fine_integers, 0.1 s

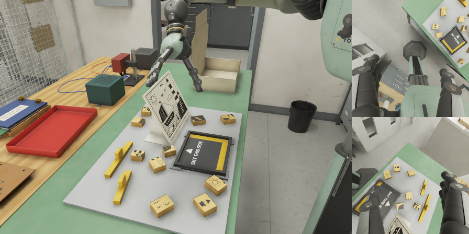R 474 -283 323, 27 64 -72, 95 -7 30, 126, tips 0 -75 145, 23 74 147, 0 74 147, -23 74 147. L 312 125 523, 0 0 -100, 0 -100 0, 126, tips 0 76 145, 23 -74 147, 0 -74 147, -23 -74 147. Base. Camera 728 335 611, -32 -79 -52, -92 38 -1
47446,-28276,32256,-18581,-19474,-10204,12610,0,-7531,14509,2303,7364,14673,0,7364,14674,-2303,7364,14674,31168,12521,52286,-31414,-19,22,12610,0,7574,14486,2303,-7404,14655,0,-7404,14655,-2303,-7405,14655,0,0,0

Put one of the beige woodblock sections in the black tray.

47960,-23508,31489,-18058,-18518,-9990,12610,0,-7528,14510,2303,7360,14675,0,7360,14675,-2303,7360,14675,31170,12562,52268,-31426,-18,17,12610,0,7574,14486,2303,-7404,14655,0,-7404,14655,-2303,-7405,14655,5,1,6
